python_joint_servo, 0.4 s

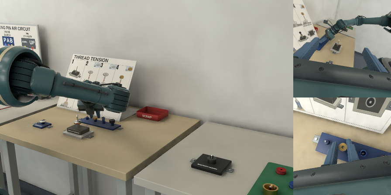R joints 61 45 -78 99 -139 55 47, 578 -171 38, 61 17 -78, 28 -96 1, 23. L joints 29 36 -8 94 -57 84 -59, 456 165 242, -3 -100 -7, -100 2 6, 110. Torso joints 418. Base. Camera -757 -913 574, 90 33 -29, 34 -94 -1
right.servo_j([1.072, 0.782, -1.364, 1.728, -2.426, 0.960, 0.816])
right.gripper.move(0.023)
left.servo_j([0.509, 0.629, -0.146, 1.643, -0.994, 1.468, -1.024])
left.gripper.move(0.110)
torso.move(0.418)
base.move(0.000, 0.000, 0.000)

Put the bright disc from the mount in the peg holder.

right.servo_j([1.075, 0.783, -1.362, 1.731, -2.422, 0.964, 0.815])
right.gripper.move(0.033)
